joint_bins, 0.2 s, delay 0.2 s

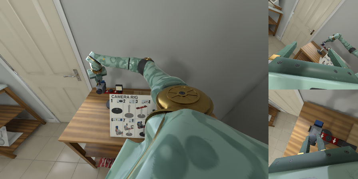R joints 81 60 -75 83 -146 93 27, 573 -468 278, 39 -23 -89, -53 -85 0, 22. L joints -25 44 25 137 -86 43 -33, 370 249 344, 68 -73 -7, -64 -64 43, 110. Torso joints 456. Base. Head -63 38. Camera 71 -77 646, 36 -70 -62, -89 -46 0

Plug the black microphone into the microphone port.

128 128 128 128 128 128 128 0 128 128 128 128 128 128 128 255 128 128 128 128 128 128
